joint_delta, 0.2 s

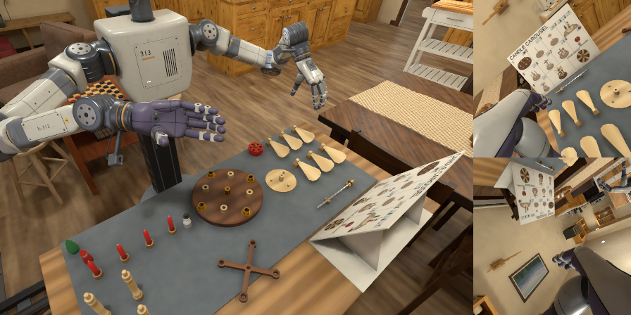R joints 72 57 -57 107 61 -20 -91, 677 -182 447, 96 7 26, 1 95 -31, 96, tips 15 -12 123, 21 106 124, 4 106 125, -13 107 122, -28 104 102. L joints 32 58 -3 119 58 -98 26, 501 373 253, 0 0 -100, -100 0 0, 96, tips 15 12 123, 21 -106 124, 4 -106 125, -13 -107 122, -28 -104 102. Torso joints 708. Base. Camera 1019 -355 746, -57 46 -68, 61 79 2

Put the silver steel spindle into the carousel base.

R525508509481615351558500t500500500r500500500 L501500500500500499500500 B500500500
